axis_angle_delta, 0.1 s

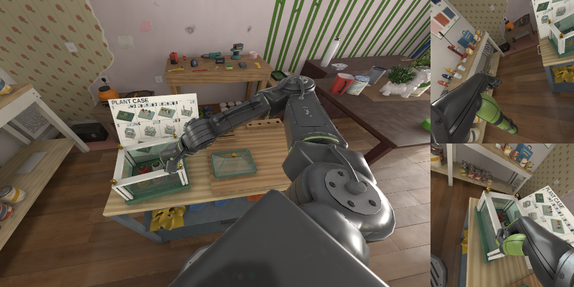R 390 -110 182, -4 8 -100, 89 45 0, 0, tips 35 65 102, 21 42 64, 5 41 67, -10 38 60, -22 37 55. L 278 424 345, 0 0 -100, -100 0 0, 96, tips 15 12 123, 21 -106 124, 4 -106 125, -13 -107 122, -28 -104 102. Base. Head -39 48. Camera 82 -50 629, 53 -42 -74, -63 -78 0

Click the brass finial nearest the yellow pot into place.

right position: 1.7 4.4 0.6; rotation: 0.01 0.95 0.30 0.2; thumb: 0.0 0.0 0.0; index: 0.0 0.0 0.0; middle: 0.0 0.0 -0.3; ring: 0.0 0.0 -0.1; little: 0.0 0.0 0.0
left position: 0.0 0.1 -0.1; rotation: -0.96 0.25 -0.16 0.1
base: 0.0 0.0 0.0
